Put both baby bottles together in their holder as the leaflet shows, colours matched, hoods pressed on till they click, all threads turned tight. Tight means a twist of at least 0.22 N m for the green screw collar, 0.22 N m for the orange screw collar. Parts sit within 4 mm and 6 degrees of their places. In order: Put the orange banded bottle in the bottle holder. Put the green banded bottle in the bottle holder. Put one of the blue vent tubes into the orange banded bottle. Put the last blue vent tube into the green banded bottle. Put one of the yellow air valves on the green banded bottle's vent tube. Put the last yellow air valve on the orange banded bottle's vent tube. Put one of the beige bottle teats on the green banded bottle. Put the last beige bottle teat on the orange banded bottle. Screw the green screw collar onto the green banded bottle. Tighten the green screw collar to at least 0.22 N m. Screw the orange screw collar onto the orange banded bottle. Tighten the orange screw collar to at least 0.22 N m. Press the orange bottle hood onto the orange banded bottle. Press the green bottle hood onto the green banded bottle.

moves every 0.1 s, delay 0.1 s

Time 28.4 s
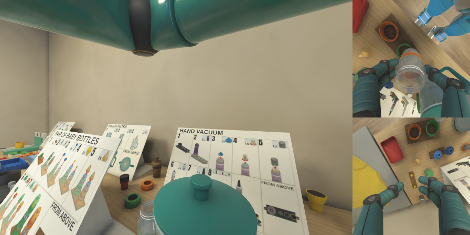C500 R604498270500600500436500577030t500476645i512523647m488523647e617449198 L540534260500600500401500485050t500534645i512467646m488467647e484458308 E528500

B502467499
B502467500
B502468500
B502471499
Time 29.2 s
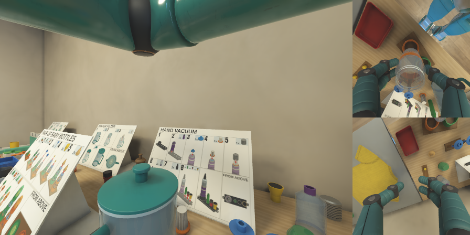C500 R604498270500600500436500577030t500476645i512523647m488523647e617449198 L540534260500600500401500485050t500534645i512467646m488467647e484458308 E528500

hold
hold
hold
hold
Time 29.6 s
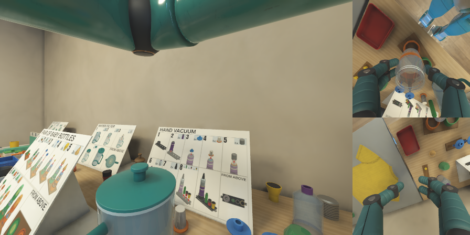C500 R604498270500600500436500577030t500476645i512523647m488523647e619449197 L540534260500600500401500485050t500534645i512467646m488467647e485458307 E528500

hold
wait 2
E498501
E481512
E452530
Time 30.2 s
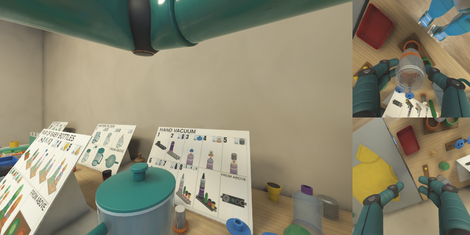C500 R603498270500600500436500577030t500476645i512523647m488523647e618449198 L540534260500600500401500485050t500534645i512467646m488467647e485458307 E528500

E419550
E398563
E396564
E415553
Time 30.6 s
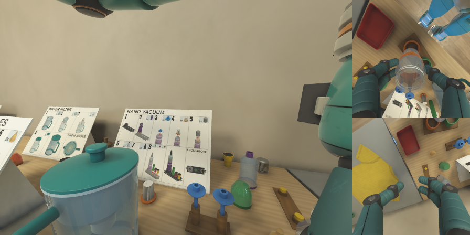C510 R588494297500600500417500556030t500476645i512523647m488523647e622445231 L529530269500600500409500458050t500534645i512467646m488467647e464455299 E512510

E447532
hold
hold
hold
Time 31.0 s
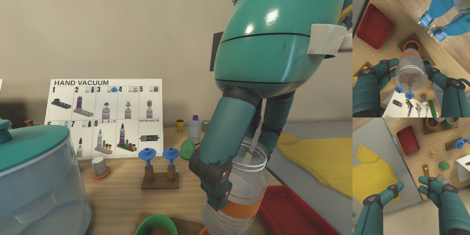C520 R564490319500600500404500529030t500476645i512523647m488523647e616441267 L517526275500600500425500433050t500534645i512467646m488467647e445451285 E495520

hold
hold
hold
L498512502
L496523505
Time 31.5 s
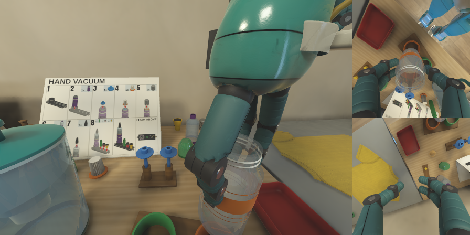C520 R563490320500600500404500528030t500476645i512523647m488523647e616441268 L516526276500600500426500433050t500534645i512467646m488467647e444451285 E495521

L496526504
L498521502
L499512501
hold
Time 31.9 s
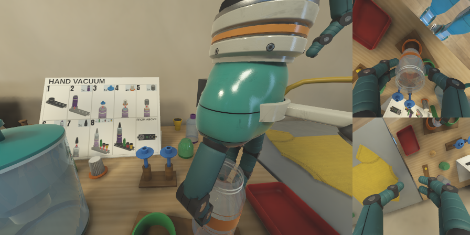C520 R563490320500600500404500528030t500476645i512523647m488523647e616441268 L515537277500600500426500433050t500534645i512467646m488467647e444457286 E495521

hold
hold
L505503492
L509506486501500500500
L506510489
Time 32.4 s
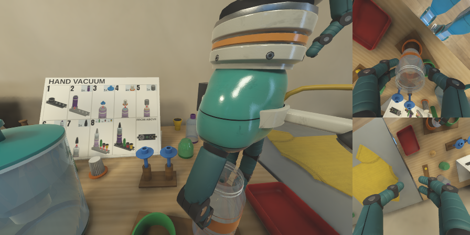C520 R563490320500600500404500528030t500476645i512523647m488523647e616441268 L516537276500600500426500432050t500534645i512467646m488467647e445458286 E495521

L502513496
L500515500
L500515501
L500515500
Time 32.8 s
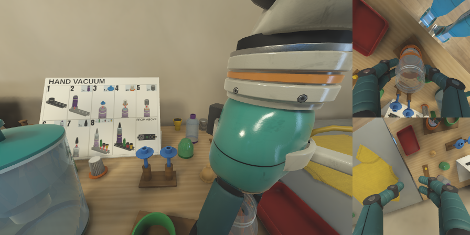C520 R563490320500600500404500528030t500476645i512523647m488523647e616441268 L517543273500600501426501432050t500534645i512467646m488467647e448461286 E495521

L500514500
L500510500
L500506500
L500503500
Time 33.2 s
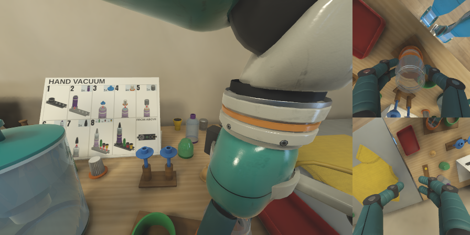C520 R563490320500600500404500528030t500476645i512523647m488523647e616441268 L517549273500600501426501432050t500534645i512467646m488467647e448464287 E495521

hold
hold
L500501499t500491498i500506499m500507499
L500500499t500501500i500501500m500501500
Lt500502500i500499500m500499500
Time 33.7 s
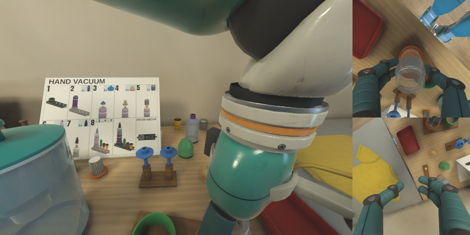C520 R563490320500600500404500528030t500476645i512523647m488523647e616441268 L517549273500600501426501432050t500534645i512467646m488466647e448465287 E495521

L500498500t500502500i500497500m500497500
L500489500t500503500i500496500m500496500
L499476500t500508500i500492500m500492500
L495464501500498500500t500513500i500488500m500488500
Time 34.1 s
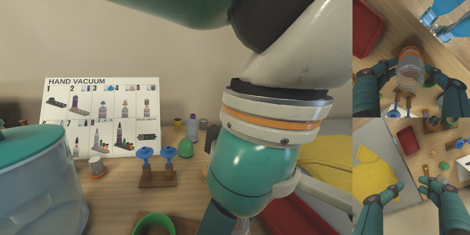C520 R563490320500600500404500528030t500476645i512523647m488523647e616441268 L517548273500600501426501432055t500536645i512465646m488464647e448463287 E495521

L487459501500495500500t500510500e483471496
L470463504500489500500e467472494
L455471507500484500500i500497500e451478492
L446476508499482500500e444483488
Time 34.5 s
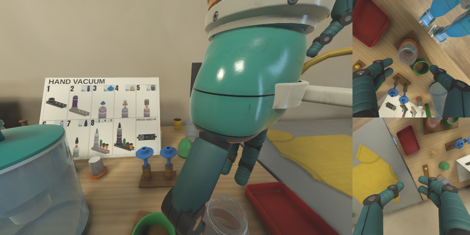C520 R563490320500600501404500528030t500476645i512523647m488523647e616441268 L510531274500600501432501426078t500548645i512453646m488453647e439452285 E495521

L445478508499482500500e442485482
L446478508500482500500e444486477
L446479507500482500500e445487472
L444481507499482500500e447490467
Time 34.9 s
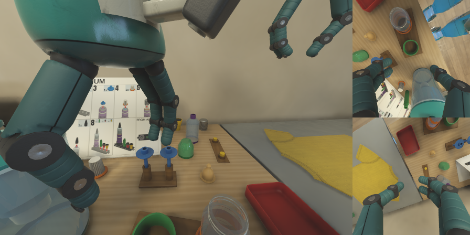C521 R563490320500600501404500528030t500476645i512523647m488523647e616441267 L489522278500600501452501412079t500549645i512452647m488452647e414445277 E495521

L445479509499482500500
L445479508499482501500
L445480507499482501500
L445480508500482500500
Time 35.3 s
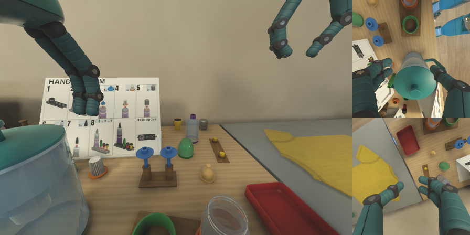C520 R563490320500600500404500528030t500476645i512523647m488523647e616441268 L462512282500600500481500402079t500549645i512452647m488452647e391442261 E495521

L445481509500482500500e470496457
L445482508500482501500e476496459
L445487508500482501500
L445500508500482500500
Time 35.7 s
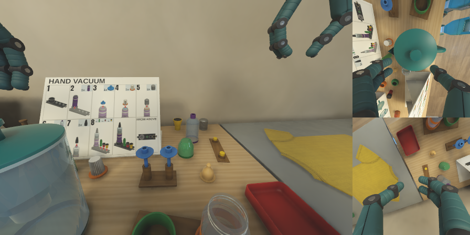C520 R563490320500600500404500528030t500476645i512523647m488523647e616441268 L440504285500600500505500400079t500549645i512452647m488452647e377440242 E495521

L448517508499482500500
L461534507500482500500
L475547505501482501500
L487553502501483501500
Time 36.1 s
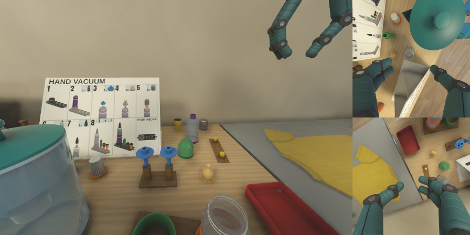C520 R563490320500600500404500528030t500476645i512523647m488523647e616441268 L416510289501600500536499407079t500549645i512452647m488452647e370445231 E495521

L496551501501485500500e499511507
L499543500500487500500e501509510
L500531500500490500500
L501517500
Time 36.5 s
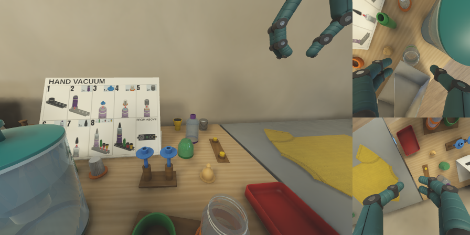C520 R563490320500600501404500528030t500476645i512523647m488523647e616441268 L412529290500600500555500417079t500549645i512452647m488452647e369450233 E495521

L501505500501499500500
hold
hold
L500512499
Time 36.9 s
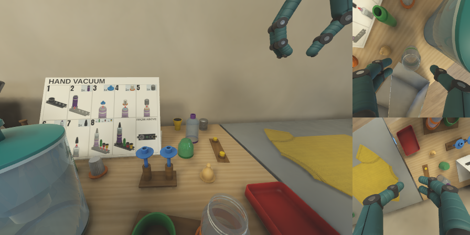C520 R563490320500600501404500528030t500476645i512523647m488523647e616441268 L412536290500600500561500421079t500549645i512452647m488452647e369452234 E495521

L500524499
L500529499
L500527499
L500522499
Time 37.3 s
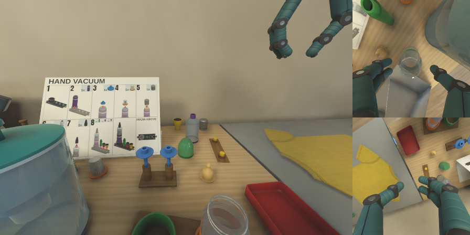C520 R563490320500600500404500528030t500476645i512523647m488523647e616441268 L412544289500600500561500420079t500549645i512452647m488452647e369455237 E495521

L500516500
L500508500
hold
L500500500
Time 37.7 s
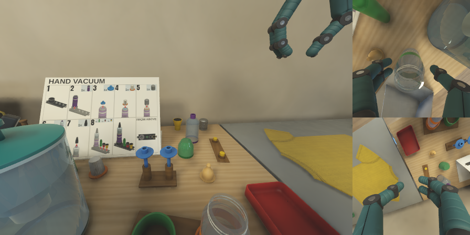C520 R563490320500600500404500528030t500476645i512523647m488523647e616441268 L412551289500600500561500421079t500549645i512452647m488452647e370458239 E495521

hold
Lt500495500i500504500m500504500
Lt500494500i500505500m500505500
Li500505500m500505500
Lt500497500i500505500m500505500
Lt500496500i500505500m500505500
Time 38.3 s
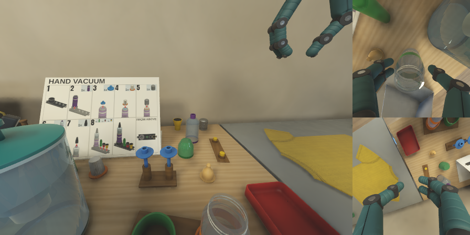C520 R563490320500600500404500528030t500476645i512523647m488523647e616441268 L412551289500600500561500421070t500544645i512456647m488456647e370458239 E495521

Lt500496500i500505500m500505500
Lt500495500i500505500m500505500
Lt500495500i500505500m500505500
Lt500495500i500505500m500505500
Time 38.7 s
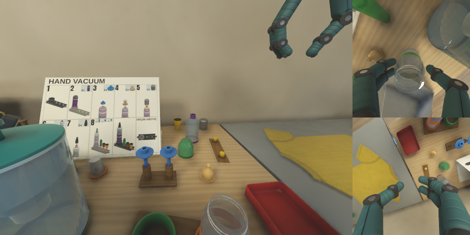C520 R563490320500600500404500528030t500476645i512523647m488523647e616441268 L412551289500600500561500421061t500539645i512462647m488461647e370458239 E495521

Lt500495500i500505500m500505500
Lt500495500i500505500m500505500
Lt500499500i500501500m500501500
Lt500494499i500504499m500504499
Lt500488497i500509498m500509498
Lt500484496i500512498m500512498
hold
